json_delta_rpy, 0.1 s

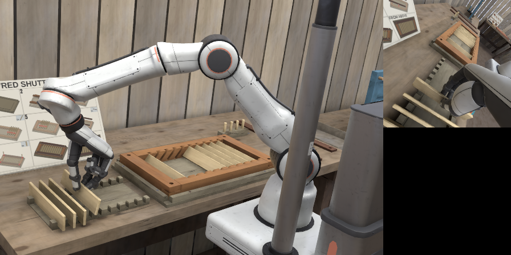R 464 421 72, 0 18 -98, -1 -98 -18, 4, tips 22 55 177, 33 80 178, 9 79 178, -14 58 84, -30 58 76. Base. Camera -679 1062 725, 70 -63 -33, -64 -76 11

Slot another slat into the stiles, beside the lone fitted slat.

{"arm": {"position": {"x": 0.6, "y": -17.4, "z": 10.5}, "rotation": {"roll": 1.6, "pitch": -0.1, "yaw": 0.0}, "grip": 0.00, "ring": {"ring_x": -0.9, "ring_y": 0.7, "ring_z": -2.3}, "little": {"little_x": -0.5, "little_y": 0.7, "little_z": -1.8}}}
